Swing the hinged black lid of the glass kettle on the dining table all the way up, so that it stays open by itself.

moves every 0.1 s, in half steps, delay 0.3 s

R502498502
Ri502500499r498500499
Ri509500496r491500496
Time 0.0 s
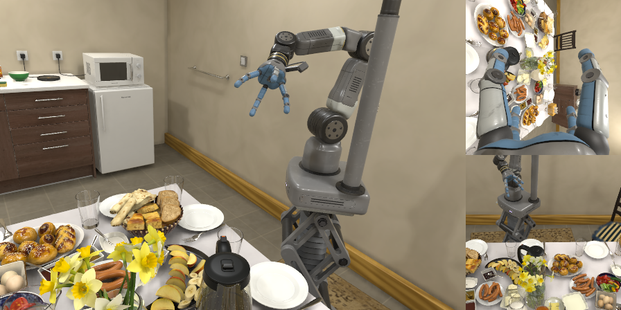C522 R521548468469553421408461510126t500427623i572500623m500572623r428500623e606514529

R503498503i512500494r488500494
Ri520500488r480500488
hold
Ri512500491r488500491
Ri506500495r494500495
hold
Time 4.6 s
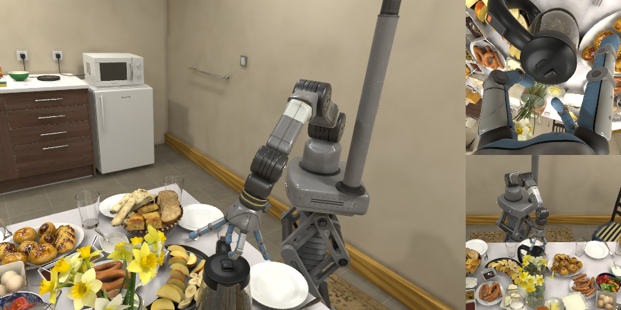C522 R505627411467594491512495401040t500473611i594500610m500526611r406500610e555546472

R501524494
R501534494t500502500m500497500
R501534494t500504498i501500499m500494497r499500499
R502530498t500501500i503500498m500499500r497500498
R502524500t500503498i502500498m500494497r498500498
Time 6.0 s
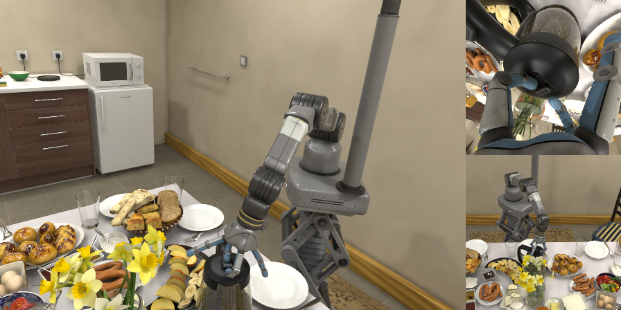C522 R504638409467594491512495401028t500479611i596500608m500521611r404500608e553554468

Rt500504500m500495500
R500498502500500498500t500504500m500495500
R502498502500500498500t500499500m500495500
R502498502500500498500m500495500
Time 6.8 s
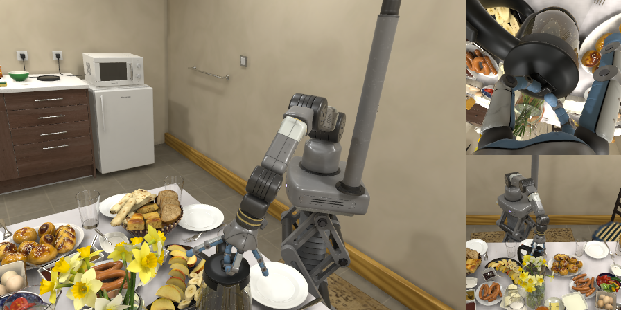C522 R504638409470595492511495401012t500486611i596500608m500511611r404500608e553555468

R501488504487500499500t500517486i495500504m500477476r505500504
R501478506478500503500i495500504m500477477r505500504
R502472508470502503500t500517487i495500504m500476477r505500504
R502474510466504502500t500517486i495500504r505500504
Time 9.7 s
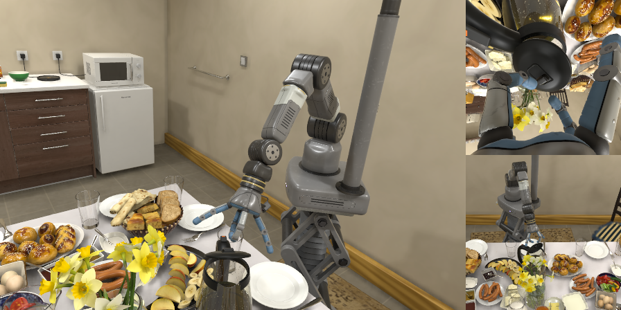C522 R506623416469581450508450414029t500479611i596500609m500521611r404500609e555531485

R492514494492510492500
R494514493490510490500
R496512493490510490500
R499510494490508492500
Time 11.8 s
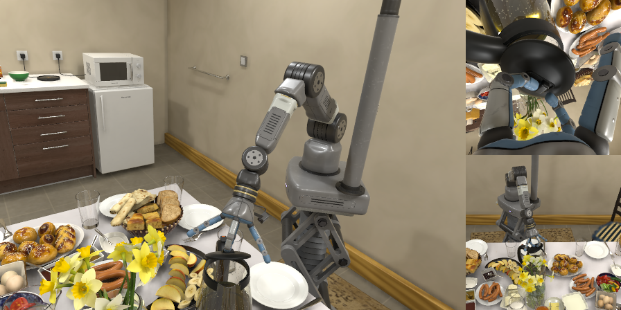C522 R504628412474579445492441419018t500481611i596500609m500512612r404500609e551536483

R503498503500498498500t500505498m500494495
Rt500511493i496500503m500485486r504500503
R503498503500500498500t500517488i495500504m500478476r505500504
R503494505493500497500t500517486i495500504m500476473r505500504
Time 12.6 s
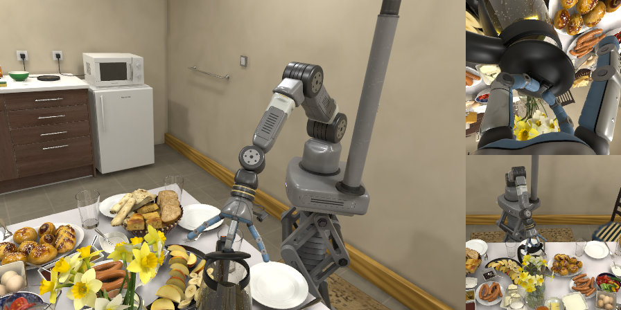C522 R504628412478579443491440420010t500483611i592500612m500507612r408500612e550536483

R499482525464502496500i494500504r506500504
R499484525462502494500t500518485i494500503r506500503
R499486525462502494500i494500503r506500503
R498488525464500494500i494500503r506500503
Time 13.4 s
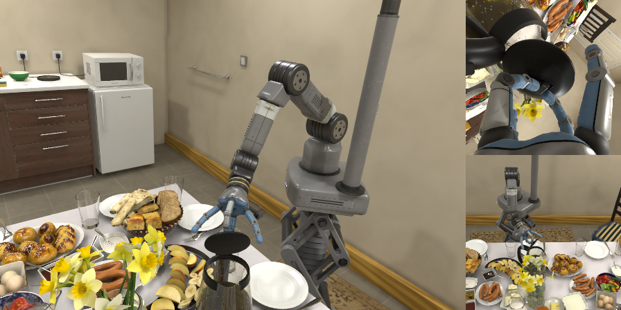C522 R503623420482547414486412455010t500483612i580500619m500506612r420500619e541538491

R500496508489500496500
hold
hold
hold
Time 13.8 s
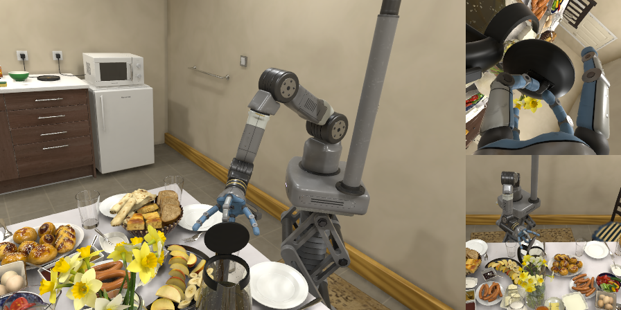C522 R503622424484528405482405475010t500483612i576500622m500506612r424500622e535543493

R502498502500500500500
hold
hold
hold
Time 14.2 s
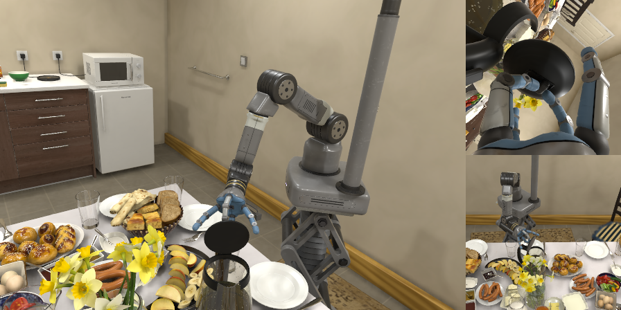C522 R502622425484525404482404478010t500483612i576500622m500506612r424500622e534544493

R502498502500500500500
hold
hold
hold
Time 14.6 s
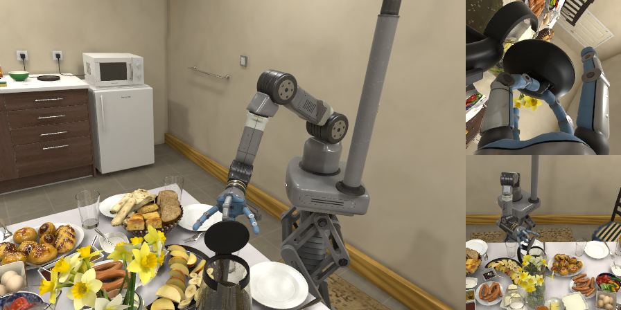C522 R503622425484524404482404479010t500483612i576500622m500506612r424500622e534544493

R502496502502500498500t500514490m500481482
R502494500503500497500t500504497m500493495
R500494500505500497500t500499500m500501500
Rt500497500m500504500
R503496503504498499500t500495499i501500499m500508500r499500499
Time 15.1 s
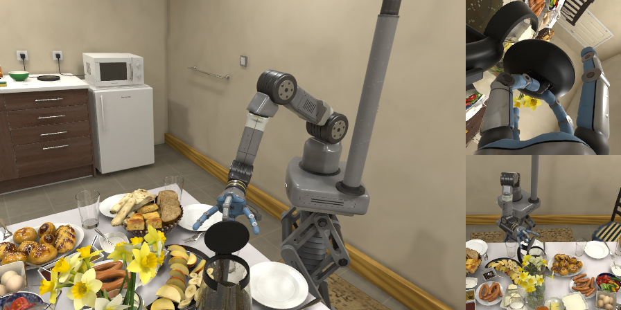C522 R503622425484524404483404479010t500483612i576500622m500506612r424500622e534544493

R504496509506498501500t500484500i511500494m500522500r489500494
R503490520508500500500t500488500i515500491m500521500r485500491
R500484529513500501500t500494500i516500490m500516500r484500490
R500476537521500501500
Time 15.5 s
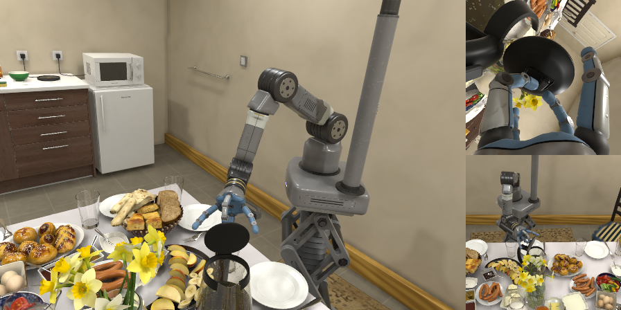C522 R502621425484527405482405476015t500480612i576500622m500509611r424500622e535543494

R499466539527500502500i507500494r493500494
R500454537533498503500t500501499i504500496r496500496
R501448533536498504500i503500497r497500497
R502444526536500504500
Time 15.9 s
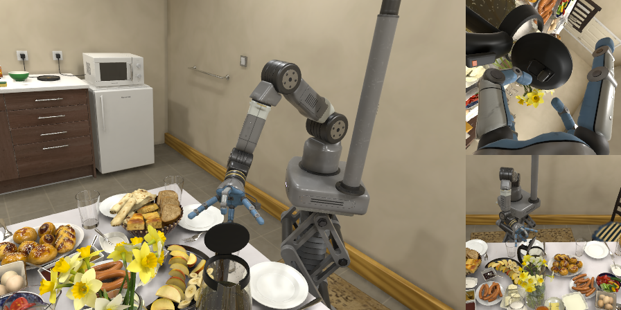C522 R502618431484537408482408466045t500469612i592500613m500528611r408500613e538536498

R502446518535500502500
R501454512531500503500
R500464508528500504500
R501478504517500502500
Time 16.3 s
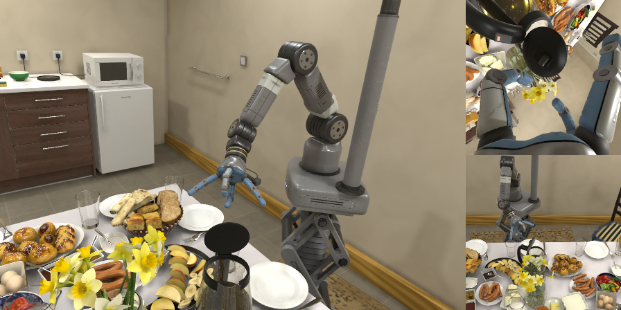C522 R501608438483559421485419443045t500470611i595500609m500529611r405500609e550523505

R502492502
hold
R503500503
R504498501
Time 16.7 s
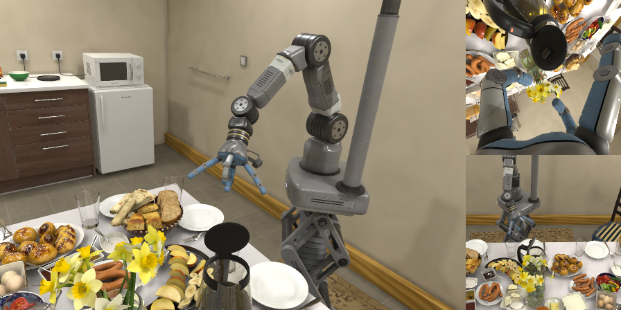C522 R500601440481572434487431429045t500470611i596500609m500529611r404500609e558518507

R506500492506500501500
R507500478513500501500
R510502463518500500500
R512508452521500501500
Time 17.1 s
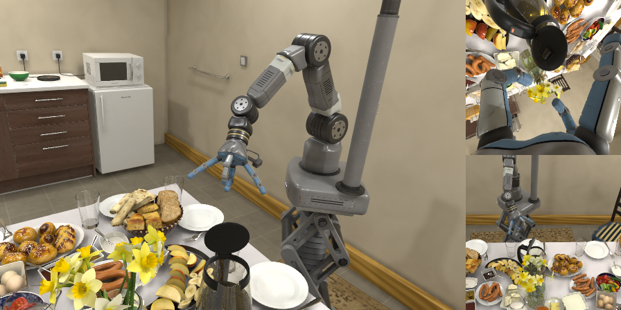C522 R500601440481572434487431428045t500470611i596500609m500529611r404500609e558518507

R511514450521500503500
R510520455523500503500
R510528463523500503500
R507536470521500503500
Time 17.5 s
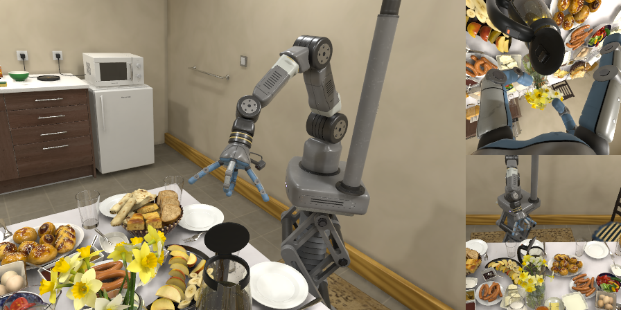C522 R502603432480580443488441420045t500470611i596500609m500529611r404500609e558520502

R507540478521500503500
R506538488521500503500
R503532497521500501500
R502524502517502502500
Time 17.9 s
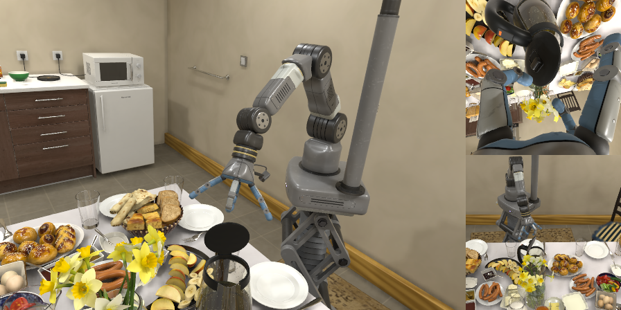C522 R503609423479588458490455411045t500470611i596500609m500529611r404500609e556525492

R503516503511500502500
R503508503506500501500
R503502503504500501500
hold
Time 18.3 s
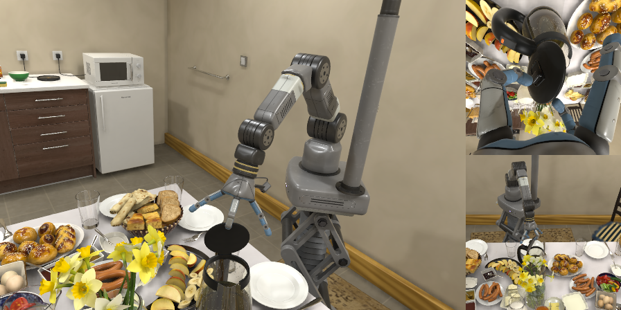C522 R504617422477593472490469406045t500470611i596500609m500529611r404500609e555531486

hold
R503498503
R502498508
R501496512
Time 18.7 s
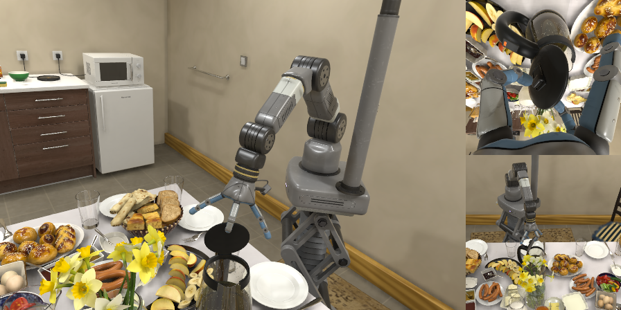C522 R504619422476594475490472404045t500470611i596500609m500529611r404500609e554532484

R501496514
R501498514
R501498512
R503498512
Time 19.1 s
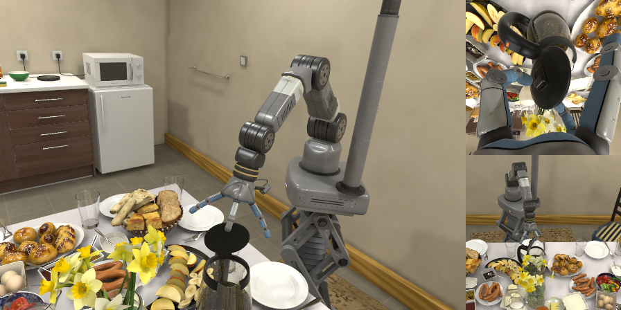C522 R504619423476594475490472404045t500470611i596500609m500529611r404500609e554531485

R503498512
R502498510
R502498502
Rm500496498
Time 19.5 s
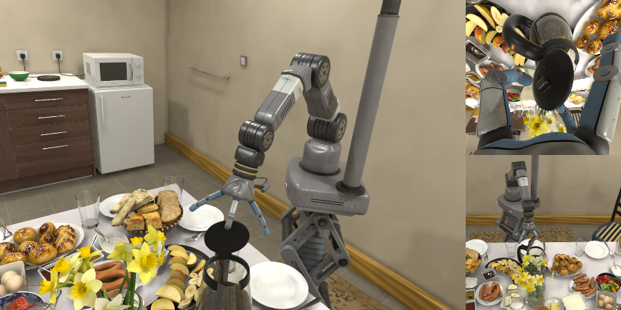C522 R504619425476594475490472404047t500470611i596500609m500531612r404500609e554530486

hold
hold
Rm500496499
hold
R502498502m500496499
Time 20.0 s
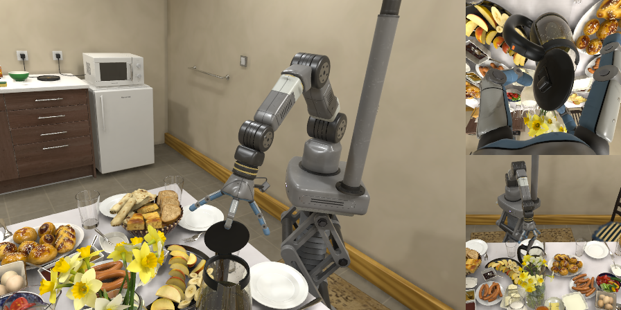C522 R503619425476594475490472404047t500470611i596500609m500531611r404500609e554530486

R503496497
R505494493m500496499
R504488491m500496499
R504480491m500499500
R503468495m500502500
R502456502m500503501
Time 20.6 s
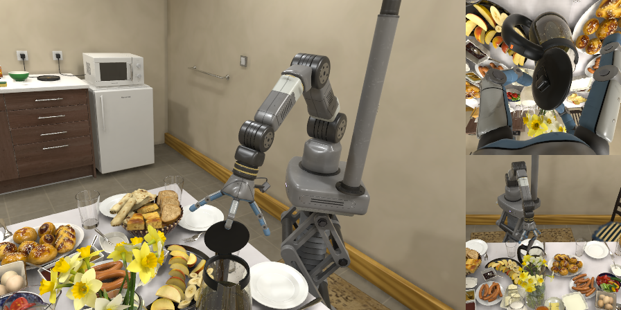C522 R504618424476594475490472404044t500470611i596500609m500528611r404500609e555531486

R501446512
R501440520
R500440529
R500446535
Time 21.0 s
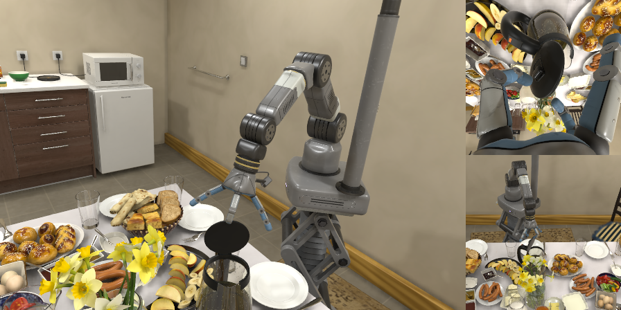C522 R504614423476594475490472404044t500470611i596500609m500527610r404500609e556529487

R500458535
R499470533
R499480523
R501490514
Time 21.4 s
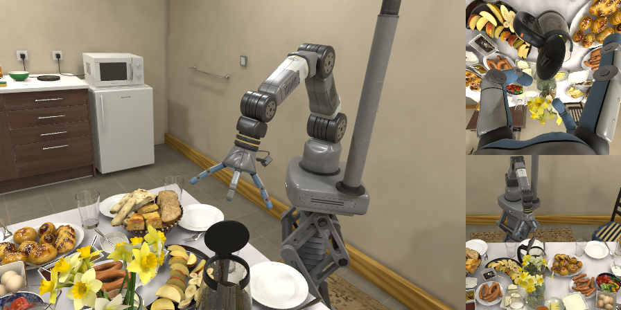C522 R503600429476594475490472405045t500470611i596500609m500529611r404500609e559524493

R502496508
hold
hold
hold
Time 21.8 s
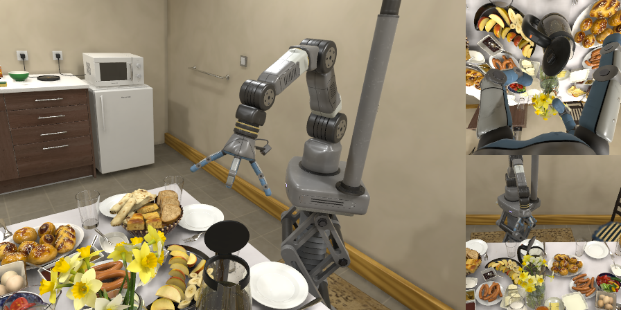C522 R503596434476594475490472404045t500470611i596500609m500529611r404500609e560521497

hold
hold
hold
hold
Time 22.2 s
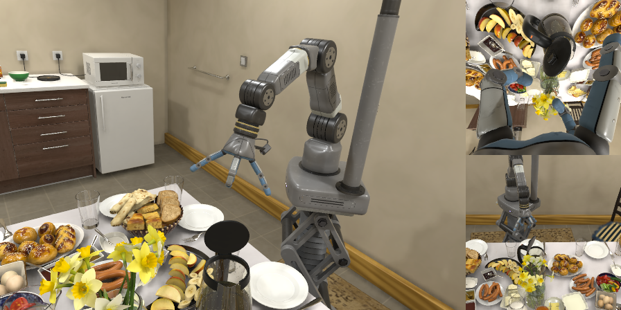C522 R503596434476594475490472404045t500470611i596500609m500529611r404500609e560521497

hold
hold
hold
hold
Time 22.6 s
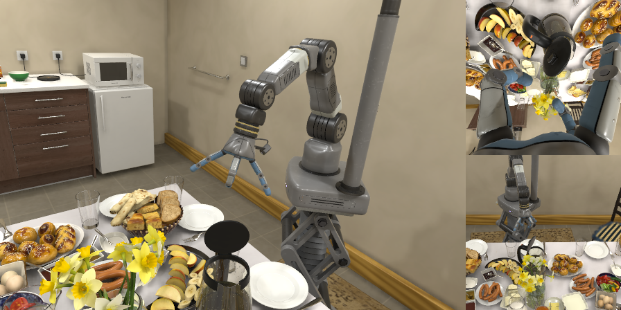C522 R503596434476594475490472404045t500470611i596500609m500529611r404500609e560521497

done
